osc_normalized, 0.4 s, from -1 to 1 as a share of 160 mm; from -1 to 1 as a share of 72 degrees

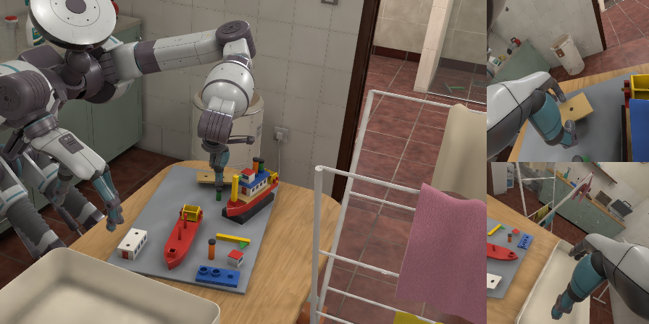R 666 -553 263, 0 0 -100, 100 0 0, 119, tips 21 -14 152, 30 130 154, 6 130 155. L 652 48 33, 1 -2 -100, 51 -86 2, 29, tips 24 -24 135, 25 -92 135, 9 -54 82. Camera 1316 -1270 891, -36 80 -48, 90 44 7

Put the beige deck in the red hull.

[0.000, 0.000, 0.000, 0.000, 0.000, 0.000, -1.00, 0.000, 0.000, 0.000, 0.000, 0.000, 0.000, 0.000, 0.000, 0.000, 0.041, -0.219, 0.183, 0.013, -0.008, 0.396, 0.77, 0.000, 0.000, 0.000, 0.000, 0.000, 0.000, -0.001, -0.007, -0.014]
